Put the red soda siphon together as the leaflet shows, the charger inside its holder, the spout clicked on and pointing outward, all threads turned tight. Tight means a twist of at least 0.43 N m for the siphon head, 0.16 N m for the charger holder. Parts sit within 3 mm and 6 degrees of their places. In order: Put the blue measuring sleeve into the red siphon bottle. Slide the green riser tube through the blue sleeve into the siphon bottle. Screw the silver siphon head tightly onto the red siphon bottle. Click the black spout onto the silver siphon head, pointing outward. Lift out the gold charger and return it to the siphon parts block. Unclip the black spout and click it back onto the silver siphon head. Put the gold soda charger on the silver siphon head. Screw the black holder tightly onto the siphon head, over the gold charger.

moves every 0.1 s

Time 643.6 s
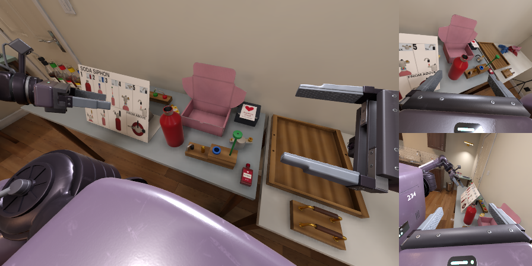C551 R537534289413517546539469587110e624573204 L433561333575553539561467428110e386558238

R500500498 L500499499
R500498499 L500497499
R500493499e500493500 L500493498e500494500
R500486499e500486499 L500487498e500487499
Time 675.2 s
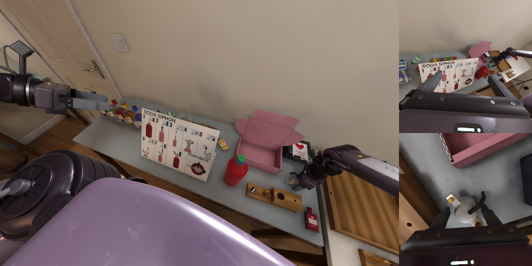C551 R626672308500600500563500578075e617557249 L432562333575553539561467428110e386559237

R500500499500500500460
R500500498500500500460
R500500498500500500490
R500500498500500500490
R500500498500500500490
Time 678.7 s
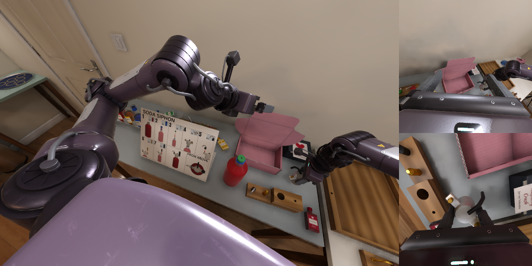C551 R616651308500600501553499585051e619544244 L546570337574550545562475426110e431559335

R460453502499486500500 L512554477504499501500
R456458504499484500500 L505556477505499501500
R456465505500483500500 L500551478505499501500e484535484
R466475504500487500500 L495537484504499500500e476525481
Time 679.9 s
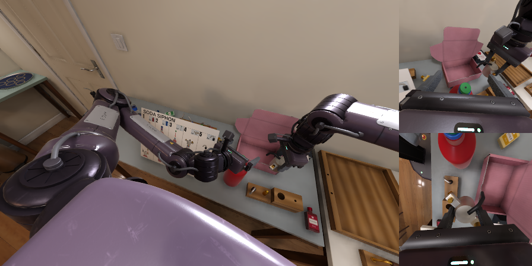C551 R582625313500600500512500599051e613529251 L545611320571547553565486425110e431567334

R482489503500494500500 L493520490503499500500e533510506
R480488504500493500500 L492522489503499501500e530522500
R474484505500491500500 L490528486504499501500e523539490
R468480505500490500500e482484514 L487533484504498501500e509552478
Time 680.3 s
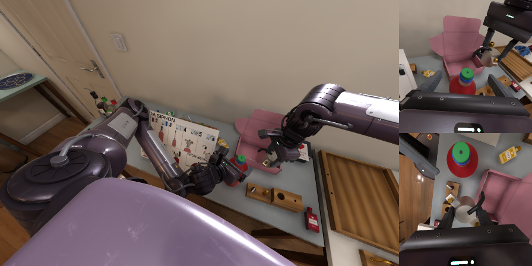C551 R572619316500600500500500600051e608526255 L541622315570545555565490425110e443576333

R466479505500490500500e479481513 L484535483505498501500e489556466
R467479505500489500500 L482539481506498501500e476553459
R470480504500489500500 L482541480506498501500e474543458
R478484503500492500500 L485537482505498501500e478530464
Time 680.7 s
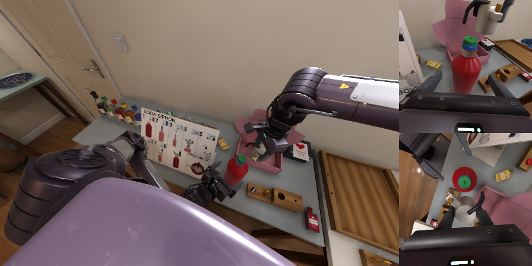C551 R559610318500600500484500599051e600518260 L535639307568542560567497426110e437599317

R486490502500495501500 L488530485503499501500e482519471
R494495501 L493519490502500501500e487510481
L497511494e493505489
L499505497
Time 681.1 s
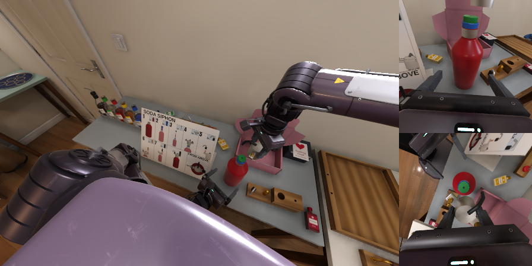C551 R556609319499600499481500598051e598517262 L532647304567541562568500427110e431605307

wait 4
L500499498
hold
L500498497
hold
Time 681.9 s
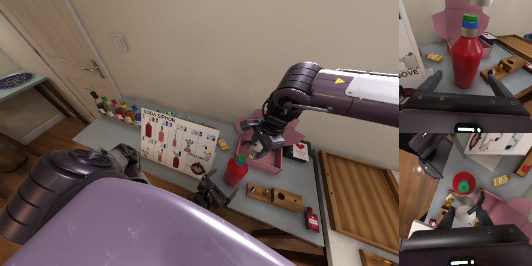C551 R556609319499600499481500598051e598517261 L531647304567541562568500426110e431605307

hold
L500500499
L501501500
L507504506502500498500e500502497
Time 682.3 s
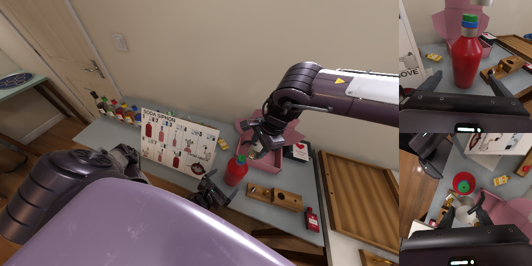C551 R556609319499600499481500598051e598517261 L532647304567540562568500426110e431605307

L513507511505500496500e501505493
L517508514505500495500e502506492
L518506515505500494500e504506493
L518503516505500494500e508505497
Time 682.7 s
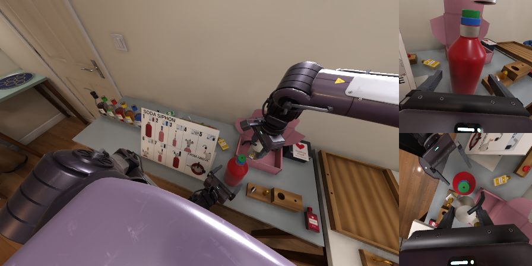C551 R556609319499600499481500598051e598517261 L539651311570530565568500427110e432608303

L518502516505500495500
L519501516505500495500
L517501515505500495500
L513501511504500496500
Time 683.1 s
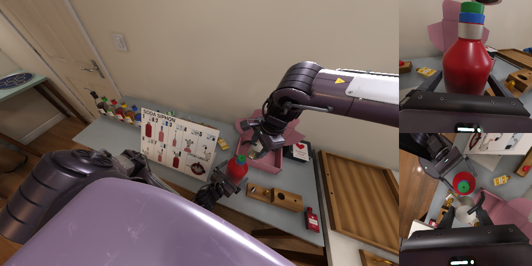C551 R556609319499600499481500598051e598517261 L547652318572520567568500427110e437610303

L508501507502500497500
L504500502
L501499500
hold
L499499499501500500460
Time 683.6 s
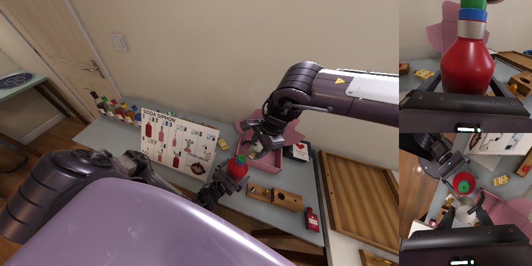C551 R556609319499600499481500598051e598517261 L549652320572517567568500427110e439610303

L499499499501500500460
L500500499500500500460
hold
L500499499500500500460
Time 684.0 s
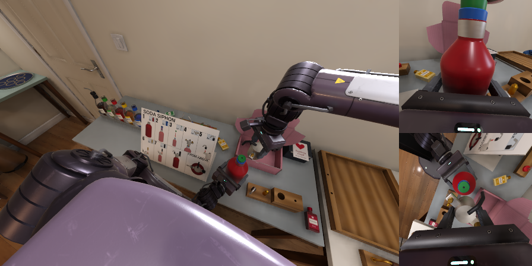C551 R556609319499600499481500598051e598517261 L549652320572517567568500427094e439610303

L500499498500500500490
L500499498500500500490
L500499498500500500490
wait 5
R495500497501491499500
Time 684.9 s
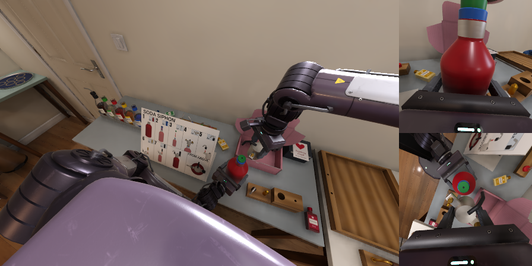C551 R556609319499600500480500598051e598517261 L549652320572517567568500427094e439610303

R489501496501481499500
R484501495500473500500
R481501494500469500500 L499499499
R482501494501471500500
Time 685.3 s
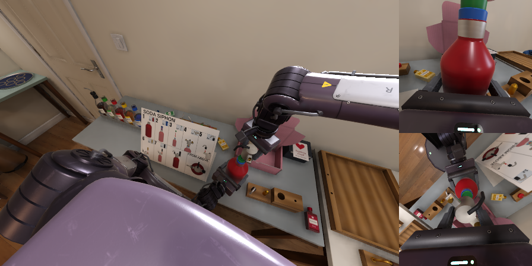C551 R549610317500600500446500584051e594515263 L549652320572517567568500427094e439610303

R486501495501476500500
R490500496500484500500
R494500497500491500500
R497502498500495500500
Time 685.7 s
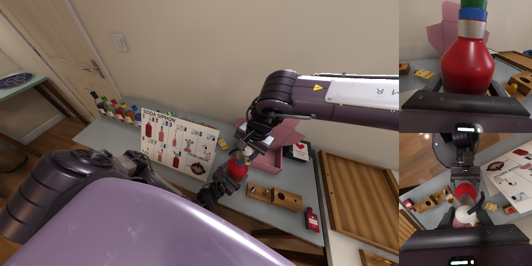C551 R545610316500600501426500567051e592514264 L549652320572517567568500427094e439610303

R499505499
R500508499
R500509499500499500500
R500508499500493500500
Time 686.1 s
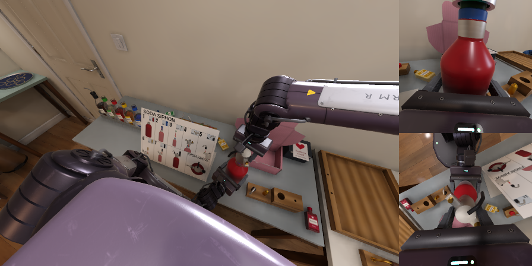C551 R545614316500600500423500564051e592515265 L549652320572517567568500427094e439610303

R500507499501487500500e494494501
R499507499501482500500e476471497
R499507498500480500500e457456494
R500506498500480500500e448458493
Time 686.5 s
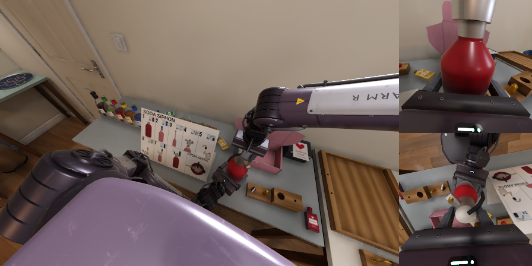C551 R544618316500600500410500544051e581505264 L549652320572517567568500427094e439610303

R500505498500480500500e447468494
R500503499500484500500e455480496
R500503499500488500500e466491499
R501503498500492500500
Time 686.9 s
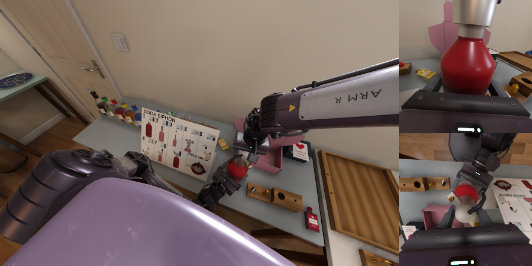C551 R545619317500600501403499523051e563494262 L549652320571517569570500428094e440611303

hold
hold
R500503498500513500500e511507505
R500504498500531500500
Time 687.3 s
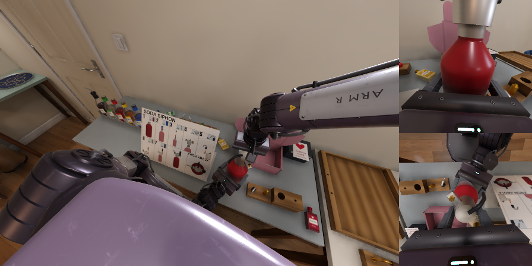C551 R545619317500600501407500536051e564494262 L549652320572517567568500427094e440611303

R500504498500546500500
R500504498500553500500e531519508
R500504498500556500500e534523509
R500504498500557501500e526520507
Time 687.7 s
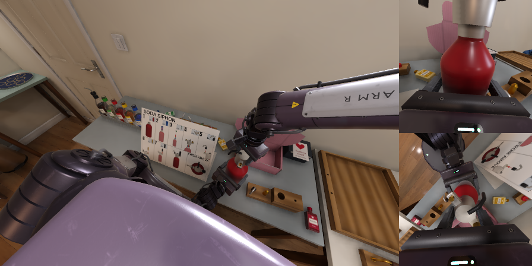C551 R545619317501600501449500586051e575500264 L549652320572517567568500427094e439610304

R500504498500558501500
R500504498500558501500
R500504498500557501500
R500504498500557500500
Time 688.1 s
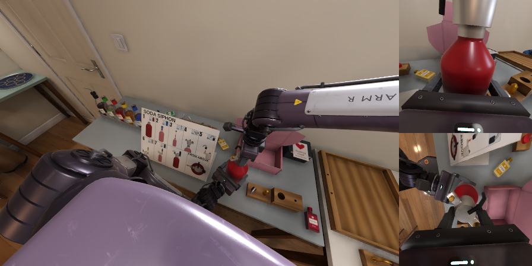C551 R545619316501600500541500591051e582506265 L549652320572517567568500427094e439610304

R501504498500558500500
R500504498501558500500
R500504498501557500500e513517503
R501503498501557500500e511517503
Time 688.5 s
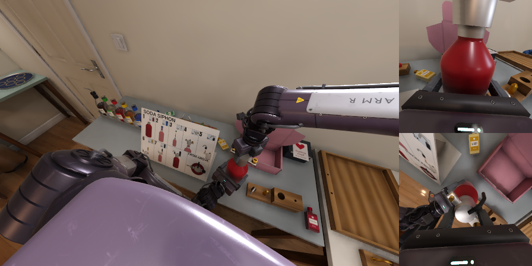C551 R545619316501600499596500529051e588513267 L549652320572517567568500427094e439610303

R500503498500557500500
R500503498500557500500
R500503498500558500500e510518503
R500503498500558500500e506512502
